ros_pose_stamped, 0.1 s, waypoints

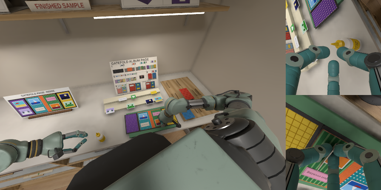R 294 -307 34, 10 4 -99, 24 97 7, 1, tips 0 -11 146, 7 4 145, -6 4 144. L 374 153 178, 10 -74 -67, -90 21 -37, 14, tips 0 15 147, 13 -7 147, -14 -7 147. Base. Head -29 49. Camera 94 -37 685, 58 -32 -75, -48 -88 0
right_pose: {position: {x: 0.2937, y: -0.3072, z: 0.0339}, orientation: {x: 0.121, y: 0.991, z: 0.028, w: 0.049}}
right_gripper: {position: 0.0013}
right_thumb: {thumb_x: 0.0000, thumb_y: -0.0107, thumb_z: 0.1457}
right_index: {index_x: 0.0070, index_y: 0.0044, index_z: 0.1446}
right_middle: {middle_x: -0.0060, middle_y: 0.0037, middle_z: 0.1444}
left_pose: {position: {x: 0.3742, y: 0.1532, z: 0.1779}, orientation: {x: 0.510, y: -0.758, z: 0.365, w: 0.180}}
left_gripper: {position: 0.0140}
left_thumb: {thumb_x: 0.0000, thumb_y: 0.0146, thumb_z: 0.1468}
left_index: {index_x: 0.0132, index_y: -0.0072, index_z: 0.1468}
left_middle: {middle_x: -0.0135, middle_y: -0.0074, middle_z: 0.1465}
base: {forward: 0.0000, left: 0.0000, turn_left: 0.000}
head: {pan: -0.498, tilt: 0.850}

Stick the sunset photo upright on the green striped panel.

right_pose: {position: {x: 0.2928, y: -0.3079, z: 0.0340}, orientation: {x: 0.120, y: 0.991, z: 0.033, w: 0.049}}
right_gripper: {position: 0.0000}
right_thumb: {thumb_x: 0.0000, thumb_y: -0.0106, thumb_z: 0.1456}
right_index: {index_x: 0.0070, index_y: 0.0043, index_z: 0.1444}
right_middle: {middle_x: -0.0060, middle_y: 0.0036, middle_z: 0.1443}
left_pose: {position: {x: 0.3735, y: 0.1526, z: 0.1782}, orientation: {x: 0.510, y: -0.758, z: 0.365, w: 0.180}}
left_gripper: {position: 0.0145}
left_index: {index_x: 0.0135, index_y: -0.0074, index_z: 0.1464}
left_middle: {middle_x: -0.0144, middle_y: -0.0068, middle_z: 0.1471}
base: {forward: 0.0002, left: 0.0004, turn_left: 0.000}
head: {pan: -0.494, tilt: 0.849}
